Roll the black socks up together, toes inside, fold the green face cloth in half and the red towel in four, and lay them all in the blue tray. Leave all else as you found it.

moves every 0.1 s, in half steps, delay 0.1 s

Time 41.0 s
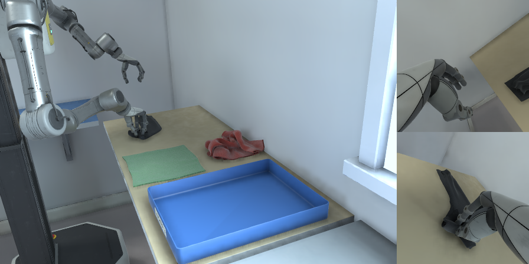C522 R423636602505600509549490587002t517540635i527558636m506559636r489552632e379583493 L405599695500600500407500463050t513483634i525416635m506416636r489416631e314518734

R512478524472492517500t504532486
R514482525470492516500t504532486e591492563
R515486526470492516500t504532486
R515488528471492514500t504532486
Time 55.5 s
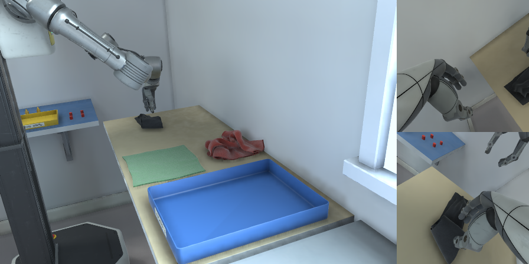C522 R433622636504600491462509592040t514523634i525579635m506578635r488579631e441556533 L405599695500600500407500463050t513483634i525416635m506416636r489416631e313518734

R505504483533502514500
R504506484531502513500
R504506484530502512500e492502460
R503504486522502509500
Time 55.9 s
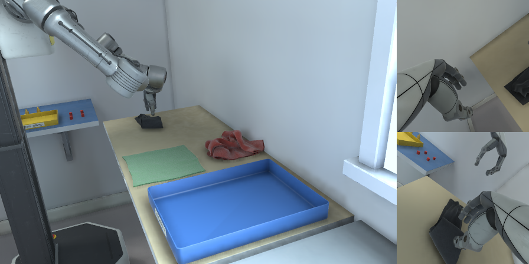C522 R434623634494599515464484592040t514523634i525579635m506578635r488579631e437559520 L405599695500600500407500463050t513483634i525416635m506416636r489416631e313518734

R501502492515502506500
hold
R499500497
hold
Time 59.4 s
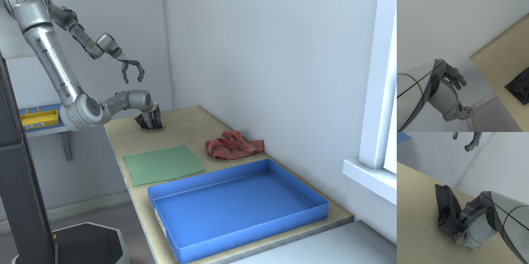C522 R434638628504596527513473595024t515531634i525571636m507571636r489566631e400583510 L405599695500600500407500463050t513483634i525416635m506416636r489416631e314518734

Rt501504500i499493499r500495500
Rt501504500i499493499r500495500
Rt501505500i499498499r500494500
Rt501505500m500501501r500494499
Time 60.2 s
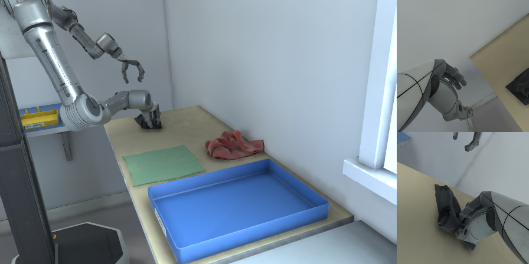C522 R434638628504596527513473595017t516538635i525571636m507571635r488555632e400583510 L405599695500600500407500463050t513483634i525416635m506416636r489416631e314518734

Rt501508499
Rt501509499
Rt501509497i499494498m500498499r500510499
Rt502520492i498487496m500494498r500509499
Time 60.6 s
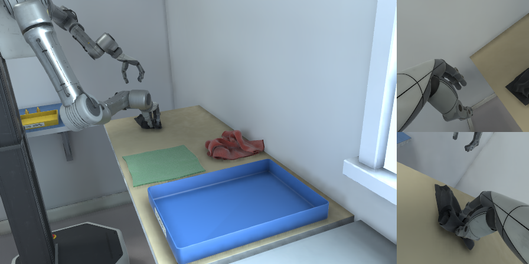C522 R434638628504596527513473595013t517542636i525571636m507571635r488554632e400583510 L405599695500600500407500463050t513483634i525416635m506416636r489416631e314518734

Rt503529487i498481494m500491497
Rt503528487i498481494m500490497
R500504496497500501500t503526487
R498500499493498501500t503526487
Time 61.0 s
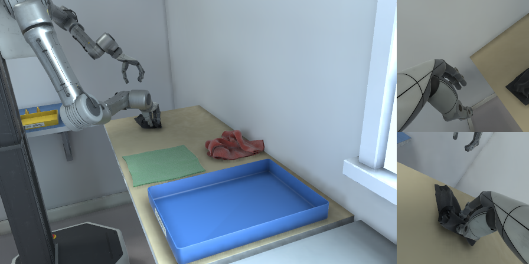C522 R434638628504596527513473595006t518547634i525569636m507570635r488563631e400583510 L405599695500600500407500463050t513483634i525416635m506416636r489416631e314518734

R497494503489494500500t503526488m499491497
R494486510484490502500t503526488
R492476519477486504500t503526487
R490470524471484501500t503526487
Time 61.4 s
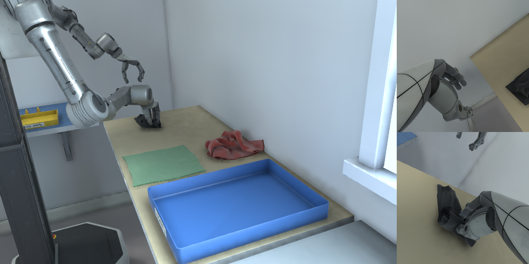C522 R434636630502598518508482598006t518547634i525568635m506569635r488563631e404581512 L405599695500600500407500463050t513483634i525416635m506416636r489416631e314518734

R489470528470482501500t503526487
R487472531470480501500t503526487
R487476531468480500500t503526487
R486480533468480498500t503526487
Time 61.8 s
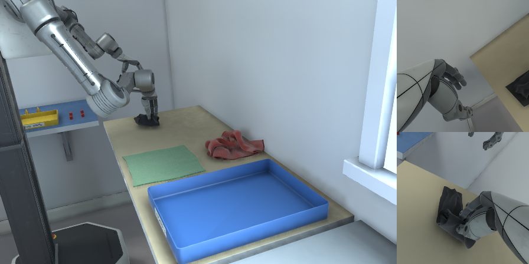C522 R431631635501600496495504600005t518547634i525568635m506569635r488563631e417576524 L405599695500600500407500463050t513483634i525416635m506416636r489416631e314518734

R486484533468480498500t503526487
R486490535469480496500t503526487
R483496536470480494500t503526487
R482500538470482494500t503526487
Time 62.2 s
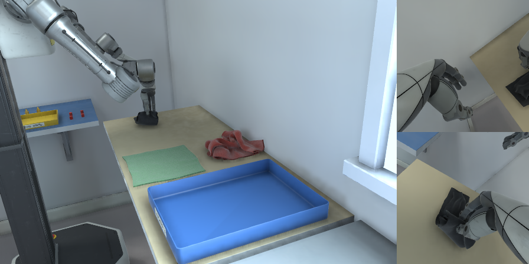C522 R429628642506596473480528594005t518547634i525567635m506569635r488563631e426569543 L405599695500600500407500463050t513483634i525416635m506416636r489416631e314518734

R482504538471482492500t503526487
R481508542471480491500t503526487
R479512541471480491500t503526487
R478514538474482489500t503526487e477458605
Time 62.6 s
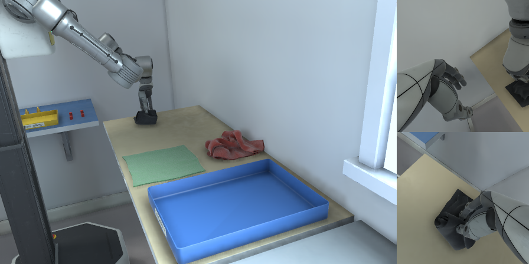C522 R425630650517587454470549582005t518547634i525567635m506569635r488563631e427562565 L405599695500600500407500463050t513483634i525416635m506416636r489416631e314518734

R480516537478484491500t503526487e475452598
R487512527485488494500t503526487e477460577
R491506516491494494500t503526487e481474551
R495502507497496497500t503526487
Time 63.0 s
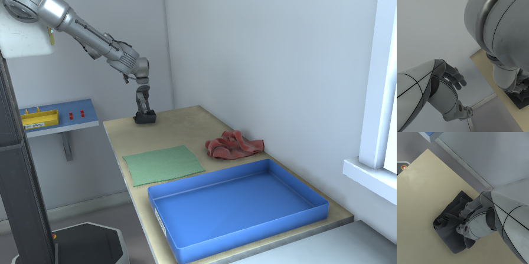C522 R423633657527577443466563569005t518547634i525567635m506569635r488563631e421553584 L405599695500600500407500463050t513483634i525416635m506416636r489416631e314518734

R498498499t503526487
Rt503526487
Rt503526487
Rt503526487
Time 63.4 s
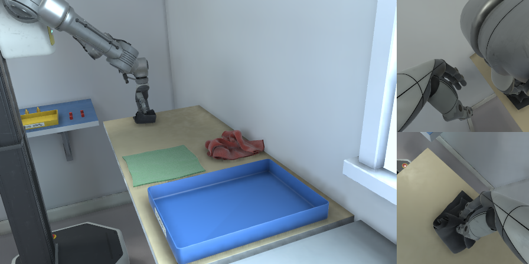C522 R422633658529577443465564569005t518547634i525567635m506569635r488563631e420552587 L405599694500600500407500463050t513483634i525416635m506416636r489416631e314518734

Rt502520490i498487495m500495498r501502500
Rt499501498i499498499m500502500r500509501e501490507
Rt496480500i500510500m500510500r500511500
Rt496475501i500514501m500511501r500511500
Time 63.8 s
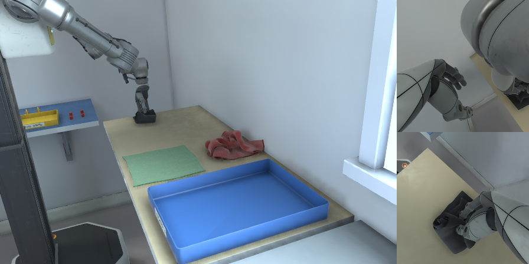C522 R422633658529577443465564568008t518545633i525568635m506570635r489568632e421551587 L405599695500600500407500463050t513483634i525416635m506416636r489416631e314518734

Rt496474500i500513500m500509501r500511500
Rt498488500i500506500
Rt500497500i500501500r500504500
hold
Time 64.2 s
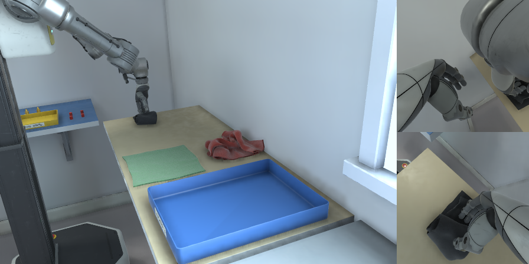C522 R422633658529577443465564569046t513519634i525581635m506581635r488581632e421551587 L405599695500600500407500463050t513483634i525416635m506416636r489416631e314518734

Rt500502500
Re505490509
R499496497
R498494499502500501500e508484507
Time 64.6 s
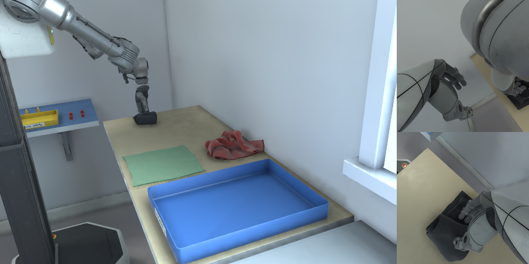C522 R422633658529577443465564569044t514521634i525581636m506581635r488581632e422550588 L405599695500600500407500463050t513483634i525416635m506416636r489416631e314518734

R497490501506500502500e514482502
R496482505511502505500e523484492
R495472507518502509500e530492473
R495466502524500514500e538500455
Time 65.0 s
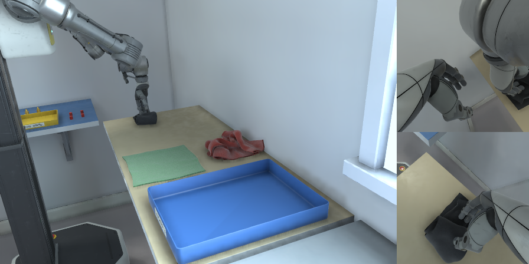C522 R422631659526581447464559572044t514521634i525581636m506581636r488581632e426547587 L405599695500600500407500463050t513483634i525416635m506416636r489416631e314518734

R500466494530500517500e544506436
R507470483533500515500
R511472474533500515500
R512476470532500517500
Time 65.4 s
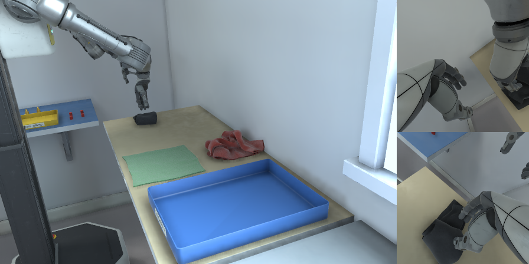C522 R422624659517593467459537583044t514521634i525581636m506581636r488581632e435548573 L405599695500600500407500463050t513483634i525416635m506416636r489416631e314518734

R512480470532500517500e513528415
R511488472530500517500e501532418
R510494476531500515500
R509500478533500515500
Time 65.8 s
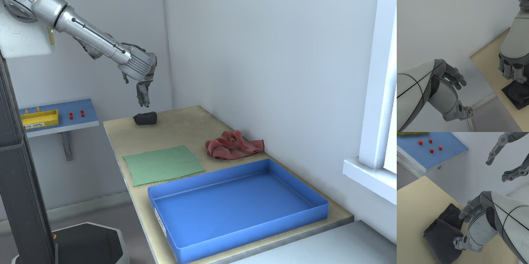C522 R424621654505599489455512589044t514521634i525581636m506581636r488581632e439554554 L405599695500600500407500463050t513483634i525416635m506416636r489416631e313518734

R506504479532500517500
R506506479532500517500
R508506481531500515500
R507506483527502513500
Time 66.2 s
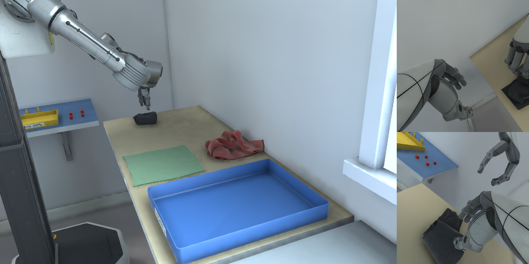C522 R425622651493599513455485588044t514521634i525581636m506581636r488581632e438558539 L405599695500600500407500463050t513483634i525416635m506416636r489416631e313518734

R505504487521502511500
R502502490517500507500
R501500492509500504500
hold
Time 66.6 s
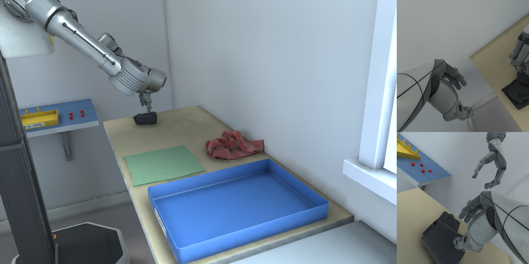C522 R426623650487595527457469585044t514521634i525581636m506581636r488581632e436561532 L405599695500600500407500463050t513483634i525416635m506416636r489416631e313518734

hold
hold
R497500497500504500500
R497500492500508500500
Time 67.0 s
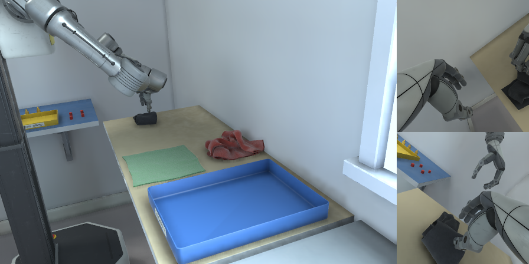C522 R426623650486595528458469585044t514521634i525581636m506581636r488581632e436561531 L405599695500600500407500463050t513483634i525416635m506416636r489416631e313518734

R497502486500516500500
R496504483500524500500
R495506481500528500500
R496506479501532498500
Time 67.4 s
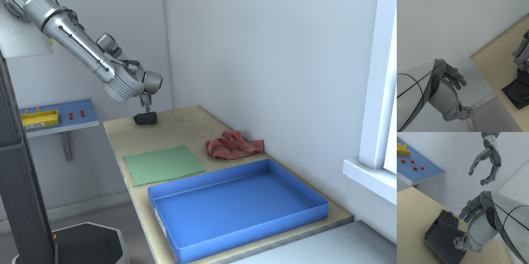C522 R426624647490595529470469590044t514521634i525581636m506581636r488581632e431565526 L405599695500600500407500463050t513483634i525416635m506416636r489416631e313518734

R496508479503532499500
R495510481503530499500
R496520483501526498500
R499530487498520499500
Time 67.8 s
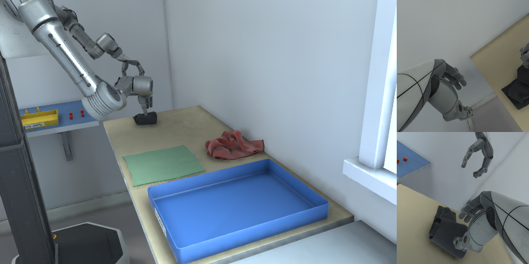C522 R426626644496595531491468594044t514521634i525581636m506581636r489581632e415577520 L405599695500600500407500463050t513483634i525416635m506416636r489416631e313518734

R499540491500512500500
R498544495501506498500
R497540497
R500530496
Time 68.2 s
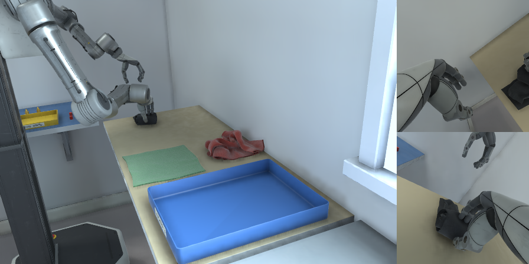C522 R426634642499595531498469595044t514521634i525581636m506581636r489581632e406582519 L405599695500600500407500463050t513483634i525416635m506416636r489416631e314518734

R499518497
R499510497
hold
Rm500499500
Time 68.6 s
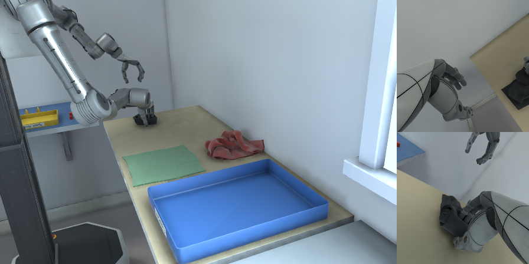C522 R426638642500595531498469595043t514522634i525581636m506581636r489581632e405582520 L405599694500600500407500463050t513483634i525416635m506416636r489416631e314518734

hold
Rt500498501
hold
Rt500502501i500496500m500496500r500496500
Rt501505500i500494500m500495500r500495500
Rm500494500r500495500
Rt501505500i500494500m500494500r500494500
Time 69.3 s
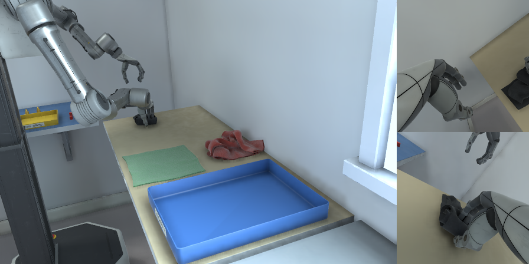C522 R426638642500595531498469595036t514525634i525577636m506577636r489577632e405582520 L405599695500600500407500463050t513483634i525416635m506416636r489416631e314518734

Rt501504500i500494500m500494500r500494500
Rt501504500i500494500m500494500r500494500
Rt501505500i500493499m500493499r500494500
Ri500492499m500493499r500494500
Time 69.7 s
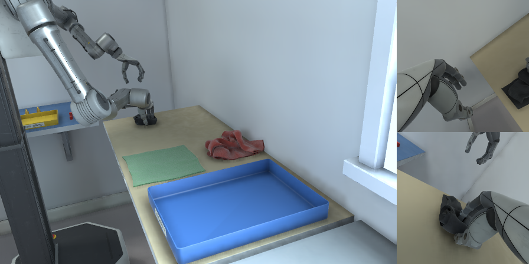C522 R426638643500595531498469595026t515530634i525572636m506572636r489570632e405582520 L405599695500600500407500463050t513483634i525416635m506416636r489416631e314518734

Rt501504500m500493499r500494500
Rt501505500i500494500m500494500r500494500
Rt501505500i500494500m500494500r500494500
Rt501505500i499493500m500498500r500494500
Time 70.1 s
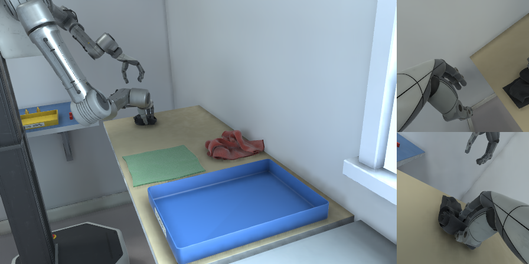C522 R426638643500595532498468595017t516534635i525567636m507567636r489562632e405582520 L405599695500600500407500463050t513483634i525416635m506416636r489416631e314518734

Rt501506500i499492499m500499499r500494499
Rt501507500i499496499r500493499
Rt501508499r500493499
Rt501506498i499493498m500498499r500500499
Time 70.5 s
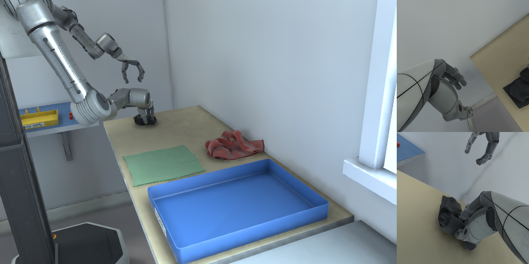C522 R426637643500595532498468595013t516537636i525565637m507567636r488556632e405582520 L405599695500600500407500463050t513483634i525416635m506416636r489416631e314518734

Rt502515495i498487496m500495498r500501499
Rt503525490i497481493m500492497
Rt504531487i497479492m499490497
Rt503528488m499492497
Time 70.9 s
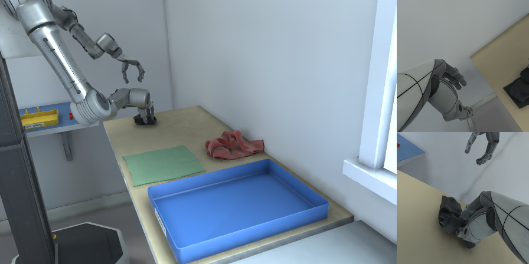C522 R426637643500595532498468595006t517542634i525563636m507564635r488557631e405582520 L405599695500600500407500463050t513483634i525416635m506416636r489416631e314518734

R499502497497500501500t503527488
R497494501493498501500t503527488
R494484509487496499500t503528488
R491472518479492498500t503528488
R489464526475488498500t503528487i495481492m500493497
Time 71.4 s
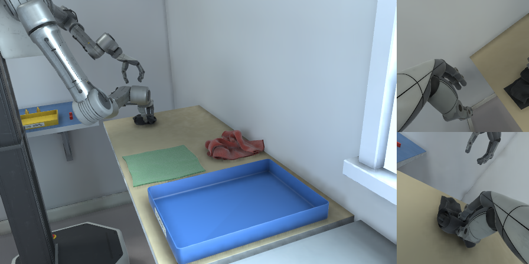C522 R425636643499596527497473596005t517542634i527562636m506564635r488557631e406582522 L405599695500600500407500463050t513483634i525416635m506416636r489416631e314518734

R489460528470488499500t503528487m500492497
R487464531468488498500t503528487i496480492
R486470535469488496500t503528488r500499500
R483476536469486496500t503528487
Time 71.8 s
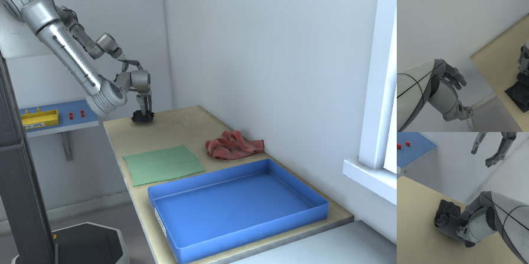C522 R423629649499600507489493599004t517542634i525562636m506563635r488557631e415577534 L405599695500600500407500463050t513483634i525416635m506416636r489416631e314518734

R483482536469486496500t503528487r500498500
R482490538470488494500t503529487
R482498538471488492500t503529487
R481506542471486492500t503529487
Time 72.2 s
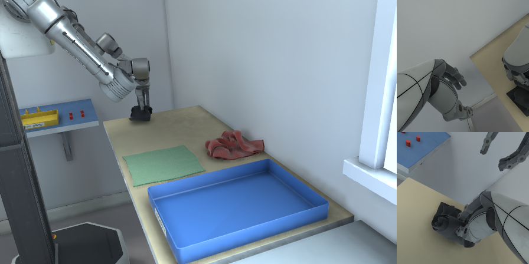C522 R420626656504599484479516596004t517542634i527561636m506563635r488556632e422570553 L405599695500600500407500463050t513483634i525416635m506416636r489416631e314518734

R480512544471486492500t503529487e495454608
R477518545473488493500t503529487e492446609
R478522543475490492500t503529487e485442606
R484520534481492492500t503529487e476450592
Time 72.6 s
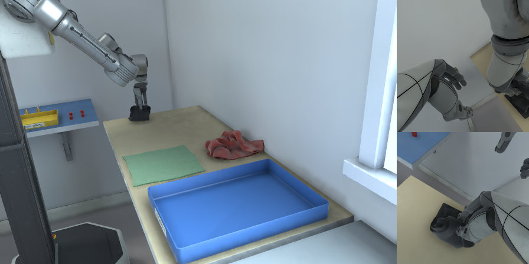C522 R416629665511592463472539588004t517542634i527561636m506563635r488556632e421560576 L405599695500600500407500463050t513483634i525416635m506416636r489416631e314518734

R488514523487494495500t503529487e474462565
R494508510494496498500t503529487e482478540
R497500501t503529487e496490516
Rt503529487e498498506
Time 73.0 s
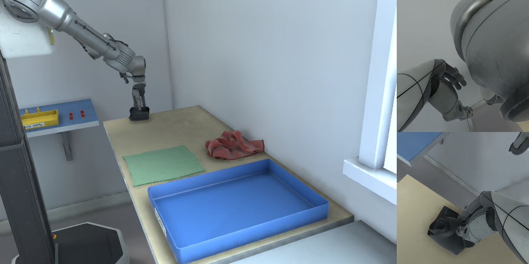C522 R414633671517587453469550581003t517542634i527561636m506563635r488556632e416552590 L405599695500600500407500463050t513483634i525416635m506416636r489416631e314518734

Rt503529487
Rt503529487
Rt502522491i496487495m500498499r500505501
Rt497494502i499512503m500518503r500524504e503492508
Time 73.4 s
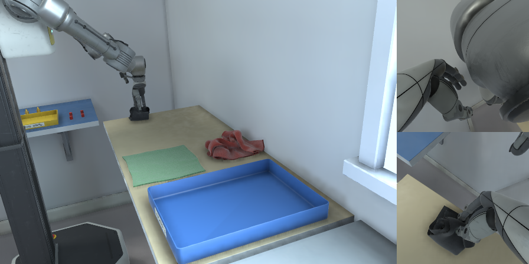C522 R414633671517587454469549581003t517542634i527561636m506563635r488556632e416552590 L405599694500600500407500463050t513483634i525416635m506416636r489416631e314518734

R499498497t493460502i500540502m500537503r500547502
Rt492448498i501544499m500540501r500547499
Rt493456495i498537495
Rt497481495i498517496m500516497r500514497
